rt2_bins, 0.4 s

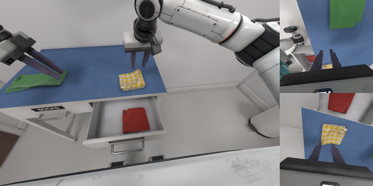R 539 -49 867, 37 8 -93, -10 99 4, 41. L 526 318 860, 3 -42 -91, 100 8 0, 30. Base. Head -7 52. Camera 145 -9 1146, 62 -7 -78, -12 -99 0

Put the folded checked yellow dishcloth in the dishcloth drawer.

0 128 123 110 128 128 127 173 128 128 128 128 128 128 196 128 128 128 128 128
